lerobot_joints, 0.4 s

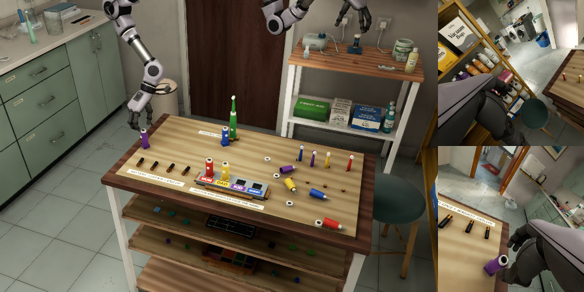R joints -59 14 105 -35 -59 123, 24 -440 125, 0 0 -100, 1 -100 0, 43, tips 15 18 124, 23 76 125, 5 76 125, -11 40 66, -27 38 59. L joints 24 2 120 2 -107 1, 520 279 461, 0 0 -100, -100 0 0, 96, tips 15 12 123, 26 -105 124, 5 -106 125, -16 -106 122, -40 -102 103. Torso joints 781. Base. Camera 1124 -1227 953, -54 62 -58, 75 66 0
{"right_j1.pos": -58.6, "right_j2.pos": 14.1, "right_j3.pos": 105.1, "right_j4.pos": -34.7, "right_j5.pos": -58.6, "right_j6.pos": 122.8, "right_grip.pos": 45, "right_thumb_x.pos": 14.8, "right_thumb_y.pos": 17.9, "right_thumb_z.pos": 124.2, "right_index_x.pos": 23.1, "right_index_y.pos": 75.6, "right_index_z.pos": 125.4, "right_middle_x.pos": 5.0, "right_middle_y.pos": 76.1, "right_middle_z.pos": 125.1, "right_ring_x.pos": -11.3, "right_ring_y.pos": 40.1, "right_ring_z.pos": 66.0, "right_little_x.pos": -27.0, "right_little_y.pos": 37.5, "right_little_z.pos": 59.4, "left_j1.pos": 24.3, "left_j2.pos": 2.1, "left_j3.pos": 119.8, "left_j4.pos": 2.1, "left_j5.pos": -107.1, "left_j6.pos": 1.1, "left_grip.pos": 100, "left_thumb_x.pos": 15.0, "left_thumb_y.pos": 12.0, "left_thumb_z.pos": 123.1, "left_index_x.pos": 25.9, "left_index_y.pos": -105.4, "left_index_z.pos": 124.4, "left_middle_x.pos": 5.0, "left_middle_y.pos": -106.2, "left_middle_z.pos": 125.3, "left_ring_x.pos": -16.1, "left_ring_y.pos": -106.3, "left_ring_z.pos": 121.7, "left_little_x.pos": -39.7, "left_little_y.pos": -102.0, "left_little_z.pos": 103.2, "t1.pos": 781.4, "forward.pos": 0.0, "left.pos": 0.0, "turn_left.pos": 0.0}

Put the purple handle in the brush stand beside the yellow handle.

{"right_j1.pos": -57.9, "right_j2.pos": 13.9, "right_j3.pos": 104.1, "right_j4.pos": -34.9, "right_j5.pos": -58.1, "right_j6.pos": 122.7, "right_grip.pos": 45, "right_thumb_x.pos": 14.8, "right_thumb_y.pos": 17.2, "right_thumb_z.pos": 124.2, "right_index_x.pos": 23.1, "right_index_y.pos": 75.6, "right_index_z.pos": 125.4, "right_middle_x.pos": 5.0, "right_middle_y.pos": 76.5, "right_middle_z.pos": 125.0, "right_ring_x.pos": -11.5, "right_ring_y.pos": 40.0, "right_ring_z.pos": 66.1, "right_little_x.pos": -27.3, "right_little_y.pos": 37.5, "right_little_z.pos": 58.7, "left_j1.pos": 24.3, "left_j2.pos": 2.1, "left_j3.pos": 119.8, "left_j4.pos": 2.1, "left_j5.pos": -107.1, "left_j6.pos": 1.1, "left_grip.pos": 100, "left_thumb_x.pos": 15.0, "left_thumb_y.pos": 12.0, "left_thumb_z.pos": 123.1, "left_index_x.pos": 25.9, "left_index_y.pos": -105.4, "left_index_z.pos": 124.4, "left_middle_x.pos": 5.0, "left_middle_y.pos": -106.2, "left_middle_z.pos": 125.3, "left_ring_x.pos": -16.1, "left_ring_y.pos": -106.3, "left_ring_z.pos": 121.7, "left_little_x.pos": -39.7, "left_little_y.pos": -102.0, "left_little_z.pos": 103.2, "t1.pos": 781.3, "forward.pos": 0.1, "left.pos": 0.0, "turn_left.pos": 0.0}
